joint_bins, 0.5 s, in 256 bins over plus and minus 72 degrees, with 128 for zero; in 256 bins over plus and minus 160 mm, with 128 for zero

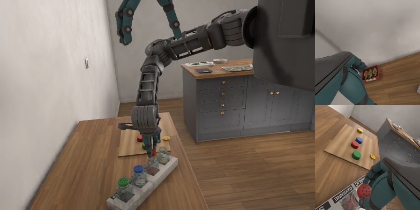R joints 67 55 -101 107 -111 104 4, 369 -338 127, -1 -1 -100, -58 -82 1, 31, tips 15 23 124, 24 69 125, 6 69 126, -10 43 55. L joints 111 14 -78 102 77 -101 85, 455 -59 573, 0 0 -100, -100 0 0, 96, tips 15 12 123, 21 -106 124, 4 -106 125, -13 -107 122. Torso joints 571. Base. Camera 639 349 591, -39 -85 -35, -90 43 -6

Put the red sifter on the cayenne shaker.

128 126 128 127 128 128 128 45 128 128 128 128 128 128 128 128 128 128 128 128 128 128 128 128 128 128 128 255 128 128 128 128 128 128 128 128 128 128 128 128 128 128 128 128
